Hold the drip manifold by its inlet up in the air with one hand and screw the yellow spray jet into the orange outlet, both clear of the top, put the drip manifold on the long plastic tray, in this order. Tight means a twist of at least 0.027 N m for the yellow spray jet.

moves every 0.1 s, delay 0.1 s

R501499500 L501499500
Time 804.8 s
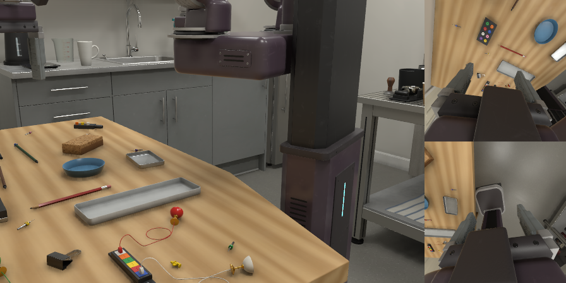C516 R483532575500600500558500581094e515414563 L410527437499600499559501581094e454419457

B500500503
B499498510
R502500501 B497496520
B496495530
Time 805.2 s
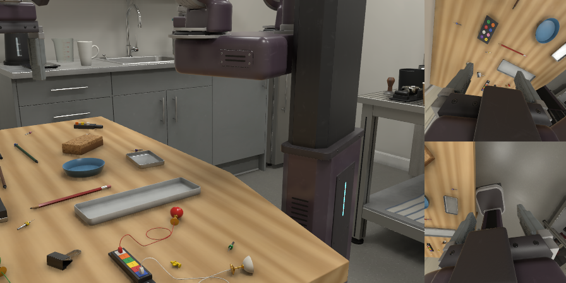C516 R482532574500600500557500582094e514414563 L411527435500600499557501582094e454419456

L503498501 B495493540
B494491549
B493490557
B492489565
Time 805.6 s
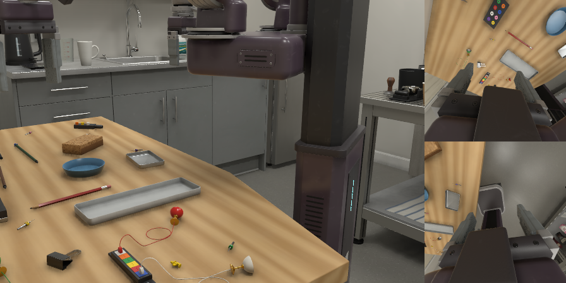C516 R477532569500600500546500589094e511414562 L425527421500600499547501589094e464419449

B492488571
B491487576
B491486578
B490485581
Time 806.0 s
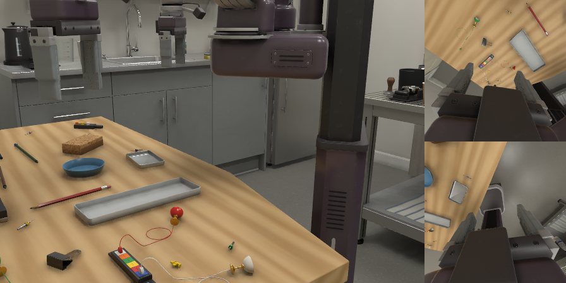C516 R471532558500600500526500597094e505414559 L451527403500600499527501596094e482419438

B490485582
B491486581
B491486579
B491487576
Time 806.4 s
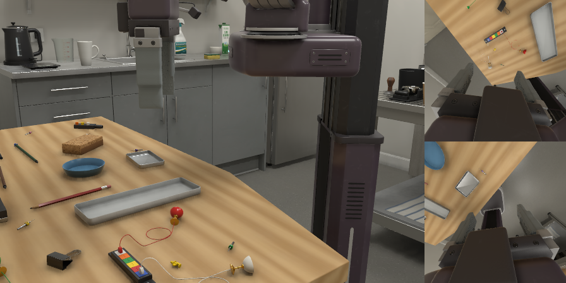C516 R466532544500600500502500600094e500414554 L484527389500600499503501600094e506419431

B491487572
B492488566
B493490559
B494491551
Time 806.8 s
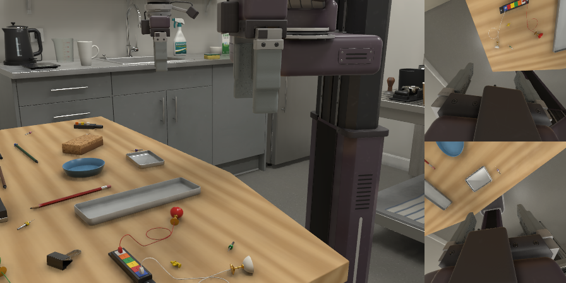C516 R465532532500600500481500598094e496414548 L515527384500600499482501598094e529419429

B495493543
B496494534
B497496523
B498498513
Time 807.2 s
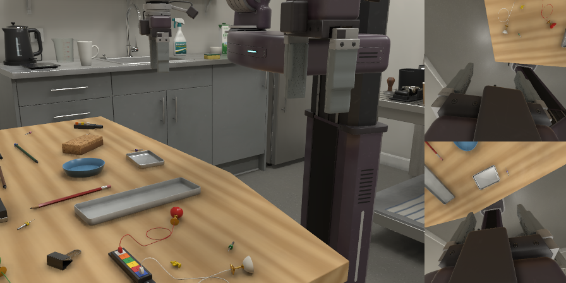C516 R466532526500600500470500595094e494414544 L531527384500600499471501596094e542419431

hold
hold
hold
hold
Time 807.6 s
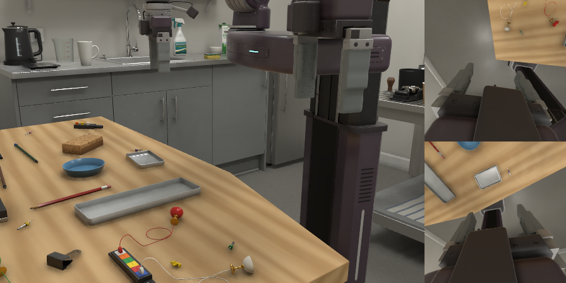C516 R466532524500600500468500595094e494414544 L535527384500600499469501595094e545419431

hold
hold
R493501504500501501460 L500501489495506499460
R483504507500502503460 L499504475490514499460
R474506510499503505460 L498506461485521498460
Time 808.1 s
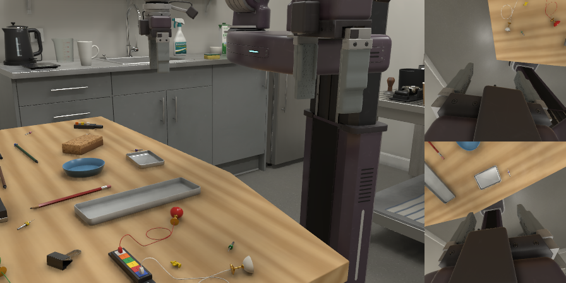C516 R465532525500600500469500595094e493415544 L535527382501600497472503596086e544419431

R468507512499504506472 L496506452481526497473
R465507514500505507500 L493504449480529496500
R465508515500505507500 L491502450479529495500
R466508515499505507500 L488500454479529495500
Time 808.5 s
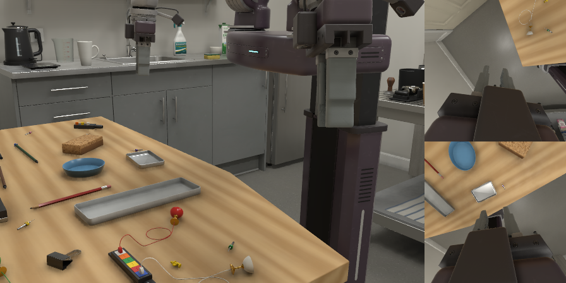C516 R452535529492600499474498597036e487418545 L533530363499596473508527596028e543424425

R466508517498504507500 L484497457479529495500
R466508518498504508500 L483494458478528494500
R466508518498504508500 L483494460478528493500
R468508519498504508500 L483493463478527491500
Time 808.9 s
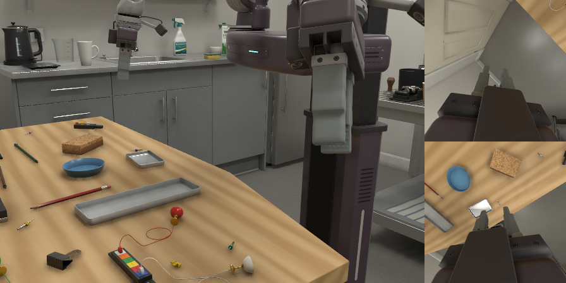C516 R437539535483598498480499598036e479422548 L526530344490585449547549573028e542429420

R469508521498504508500 L483493467478527490500
R470509524498504508500 L481497475480528489500
R470509525498504508500 L477504484483529488500
R471508526498504508500 L473507490484530488500
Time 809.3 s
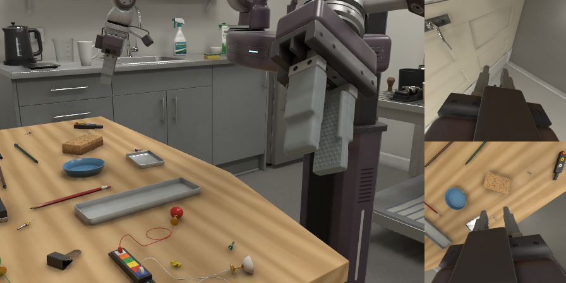C516 R424543543473596496486500599036e472427553 L518529330478570432577556532028e541437415

R472507527499504508500 L472509495485531489500
R473508530499504508500 L470512500486532490500
R476508531499504508500 L469513505486532491500
R477508532500504508500 L468515512486533493500
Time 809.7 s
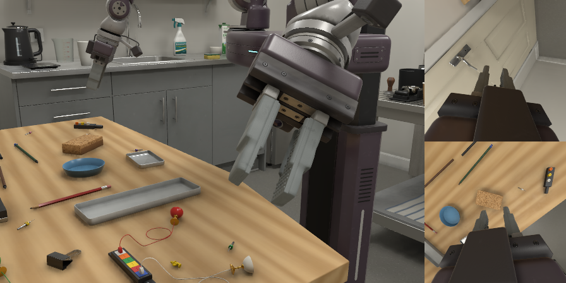C516 R412547553462593496492501600036e465433559 L506533327459561432589542484028e540445410

R477508532500504508500 L468517517487533494500
R479508533500504507500 L470519523488533494500
R481509534501504507500 L472521529489534495500
R488512534501504505500 L474522534489535496500
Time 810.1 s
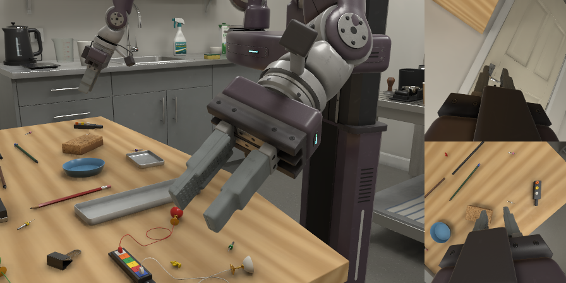C516 R403551566453588498497501600036e461439566 L492541333436555447574525438028e539454405

R495515534500504502500 L478523538490534498500
R498517535500504501500 L482526545491535499500
R500518534500504501500 L487526549493535499500
R502518533501504500500 L493526552494535500500
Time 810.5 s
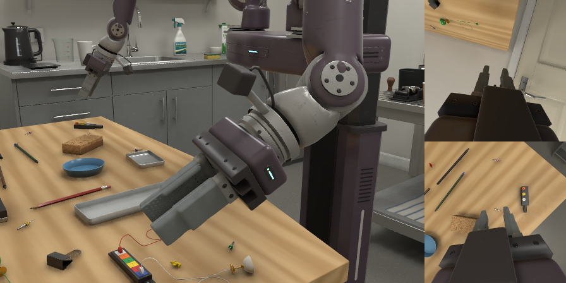C516 R399558579449586501503500600036e457446575 L483552348419553475536511407028e539465402

R504518533501504500500 L498527555495535501500
R505518533500504500500 L504527557496535502500
R505519532500504500500 L509525558497535503500
R505522529500504500500 L515525556499534503500
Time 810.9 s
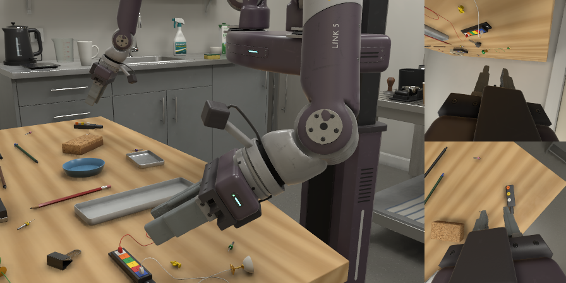C516 R400566593450586504508500600036e456453584 L481564370416553513487502401028e538475400

R505524524500503500500 L517526551500530503500
R503522514500502500500 L512527533501519502500
R502519505 L506527515500509501500
R501511501 L503517504
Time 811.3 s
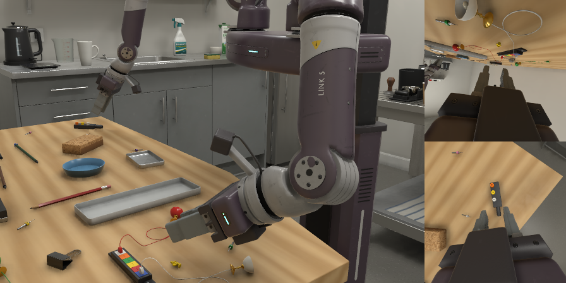C516 R401576603450587506512500599036e455463590 L486575390426550544449500414028e538488399

R501503500
L501499501500500500500
hold
hold
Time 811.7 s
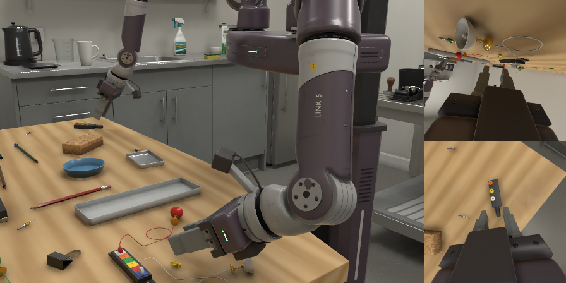C516 R401579603450587506512500599036e454465591 L487580391427550546447500415028e538492400

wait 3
R501499501
L502498500
hold
hold
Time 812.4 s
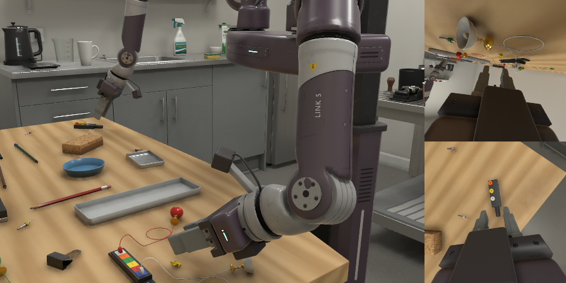C516 R401579603450587506512500599036e454465591 L487580391427550546447500415028e538492400

hold
R502507502500500500497 L495506502500501500497
R502515504500501500496 L489512502500502500496
R501516503 L490514502500502500500
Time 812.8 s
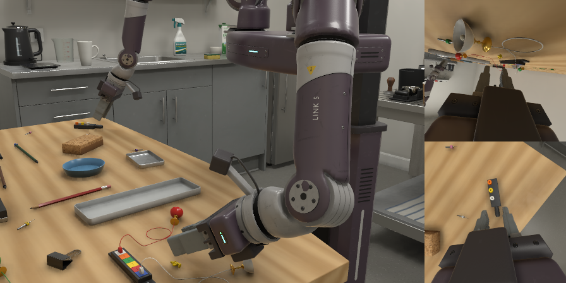C516 R402581603450587506513500599032e454466591 L486581391427550547446500416024e538493400

R501512501500500500497 L495511501500501500497
R501509500 L500509501
R501508501500500500497 L501507501
R501505501 L501504500
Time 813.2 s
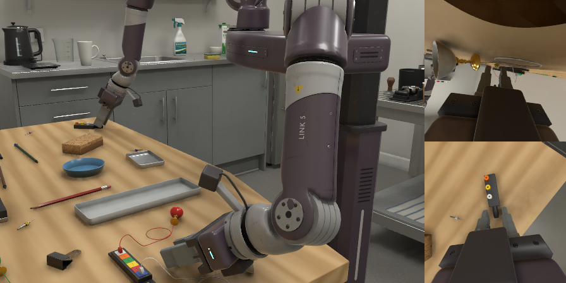C516 R401586604451587506513500599026e454472592 L484586391428550548444501417021e535500401

R501502500500500500497
hold
hold
L501499501
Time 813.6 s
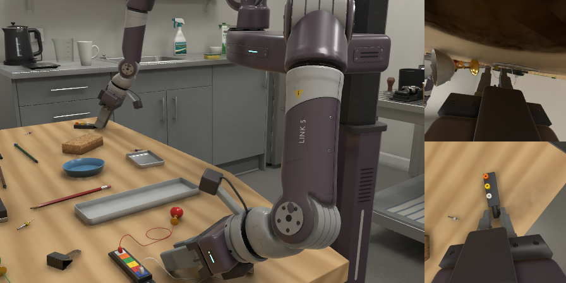C516 R402588604451587506513500599023e453473592 L483587391428550548445500417021e536501401

R501499501500500501497 L501499501500500500497
R501499501500500501496 L501499501500500500496
R501499501500500500500
R501499500500500500497 L500499500500500500497
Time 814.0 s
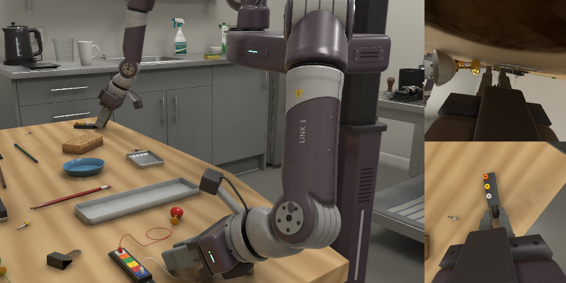C516 R402588604450586507513500599019e454473592 L484587392428550548445501417017e536501401

R501499500500500500500
R501500500500500500497 L501499501500500500497
hold
R500500501500500500497 L501499501499500500497
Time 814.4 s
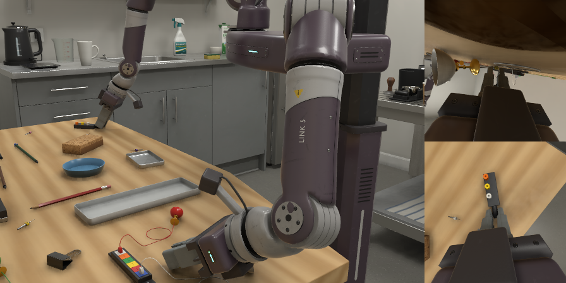C516 R402588604450586507513500599014e454473592 L484587392428550548445501417012e536501401

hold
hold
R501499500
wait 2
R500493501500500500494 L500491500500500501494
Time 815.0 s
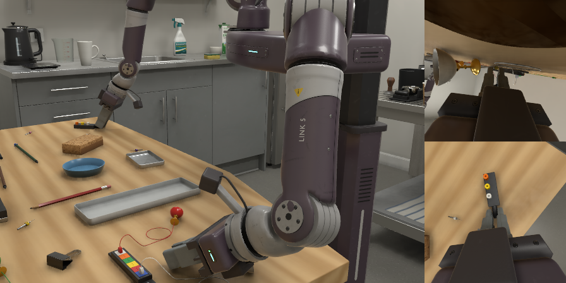C516 R402588604450587507513500599013e454473591 L484587392428551548445500417011e535501401

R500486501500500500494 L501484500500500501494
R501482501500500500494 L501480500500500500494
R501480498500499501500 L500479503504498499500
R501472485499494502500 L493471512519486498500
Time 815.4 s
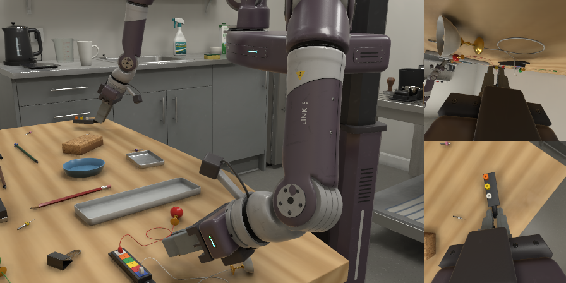C516 R401583604450587507513500599012e454469591 L484582391428550547445500416011e535495400

R501464470499488504500 L487464521535472496500
R504460461498485505500 L486461524544466494500
R507461457498483505500 L487463524548466493500
R511465455498482504500 L488468524549467493500
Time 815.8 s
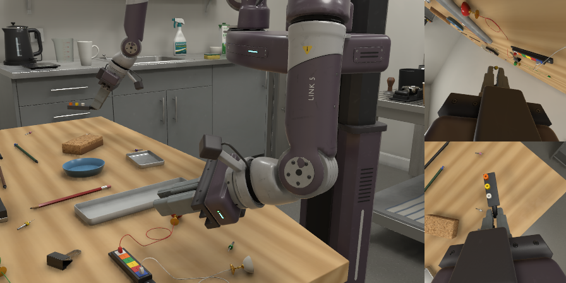C516 R402569593446584499499501600012e456456587 L479568399416537539476540411011e535484401

R514469453498481503500 L487473525550468492500
R517474452498479503500 L487479527550471492500
R519478451498477502500 L486485529551473492500
R521484452499476502500 L485490531549476491500
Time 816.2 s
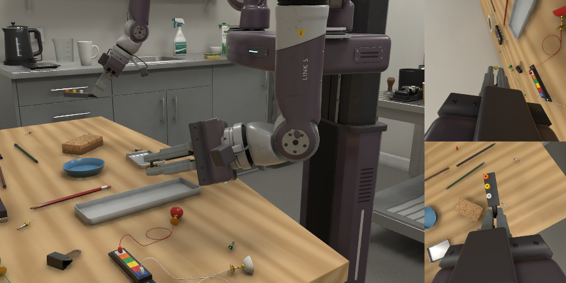C516 R409555571444581480468501595012e461443580 L472556411405526516520593470011e531473405

R522489454500475502500 L485494533547478491500
R523494455501474503500 L484497535544481491500
R523497457502473503500 L484498537540483491500
R524500457501472504500 L483497537537485491500
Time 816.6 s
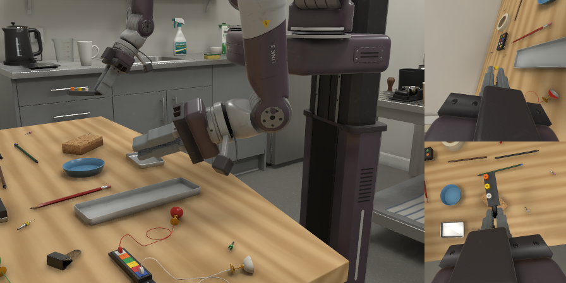C516 R418550552452579463437498578012e463438573 L465554425405532506531585543011e518468412

R524501457500472506500 L482495537534487491500
R525501454500472507500 L483491536531487491500
R524501452500472508500 L485488534527487491500
R522503449502473509500 L488489532524485492500
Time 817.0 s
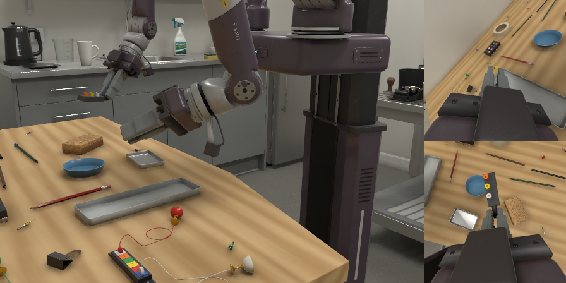C516 R428551533463577447412490547012e463439566 L457552440410543505527549583011e502461427

R519506449504475509500 L492493530523483492500
R516510450508477508500 L496499529521482493500
R514515452511478507500e499507454 L499506530520481494500e490496528
R514517452514479507500e502508452 L502511532520480495500
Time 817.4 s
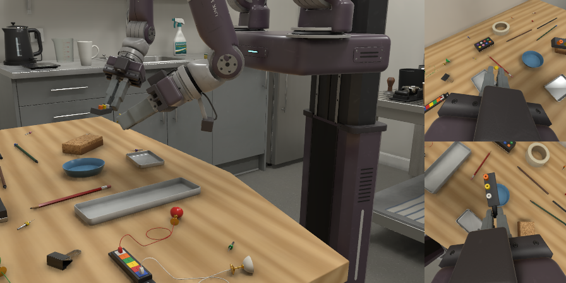C516 R435555512474578443404476512012e463442551 L454550453415552499508516598011e492453447

R516519453515479507500e504504471 L504513533518480496500e479507560
R519518455515480507500e517510454 L509514533516480497500
R521516458514482507500e518509455 L510513530515482499500
R516509474509489504500 L505513519509489500500
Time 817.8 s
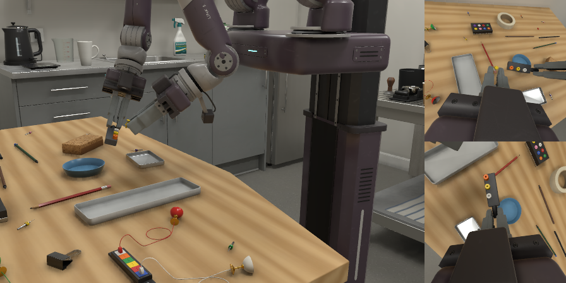C516 R442563492481587454408468477012e466446531 L456556467419558490480489597011e485455470

R507502491503496501500 L500514507503496500500
R501499499500499500500 L498509501
hold
hold
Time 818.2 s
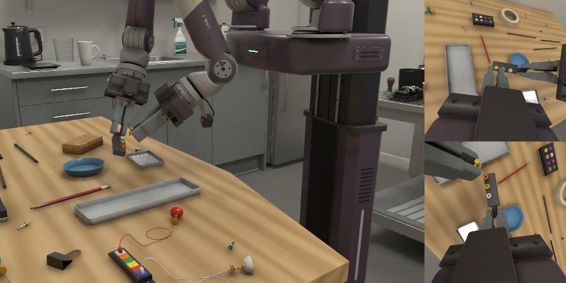C516 R444564488483589458411468469012e470447524 L456561471420559487473484595011e484461480

hold
hold
hold
hold
L497506502502500499500
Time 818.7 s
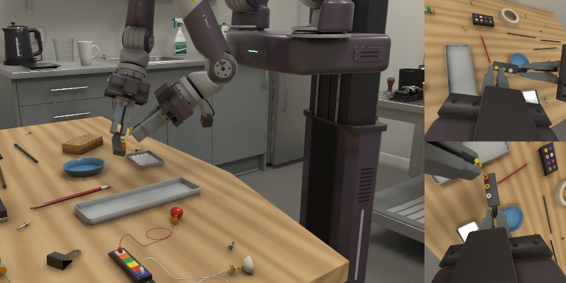C516 R444564488483589458411468469012e470447524 L456560470420559487473484595011e484461480

L494511503504501499500
L494510503
L496506502502501499500
L499503502
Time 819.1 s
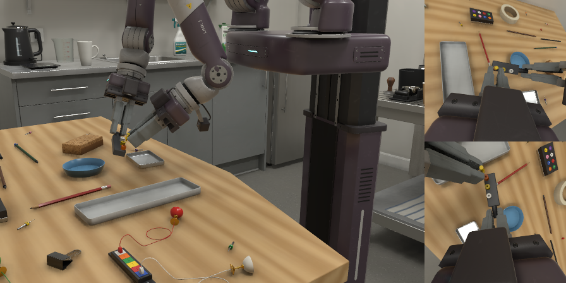C516 R444564488483589458410468469012e470447524 L453564471420560490474481595011e483463478

hold
L501499500
hold
hold
hold
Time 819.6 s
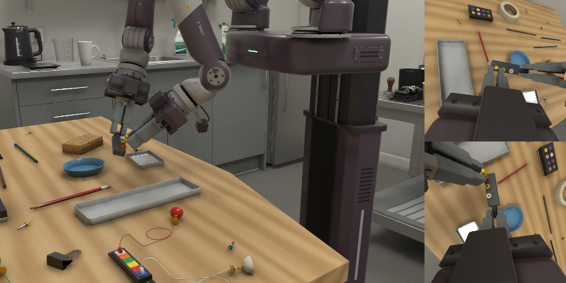C516 R444564488483589458410468469012e470447524 L453565471421561491474480595011e483463478

hold
L500501500500500501500
L500503500501500502500
L500503501
L500502501
